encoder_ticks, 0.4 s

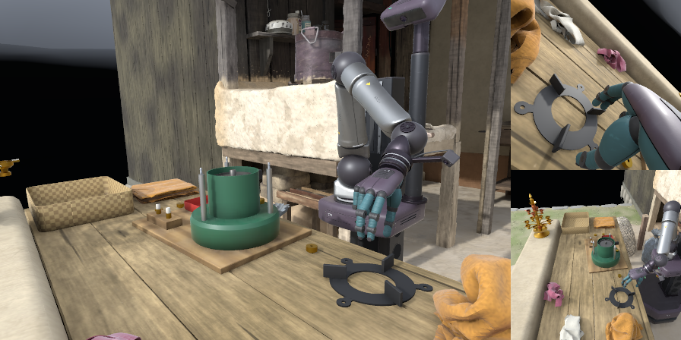R joints -22 19 34 106 -75 48 98, 469 324 79, 23 -1 -97, 97 4 23, 75, tips 15 3 125, 24 91 125, 6 95 125, -10 40 66, -21 39 59. Torso joints 440. Base. Camera 1095 676 347, -64 -74 -19, -75 66 -4
1800,2263,2437,3254,1195,2598,3168,75,15,3,125,24,91,125,6,95,125,-10,40,66,-21,39,59,440,0,0,2048

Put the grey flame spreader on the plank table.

1986,2127,2426,3266,1454,2476,2834,40,15,21,124,24,73,125,6,76,125,-10,40,65,-21,39,59,440,0,0,2048
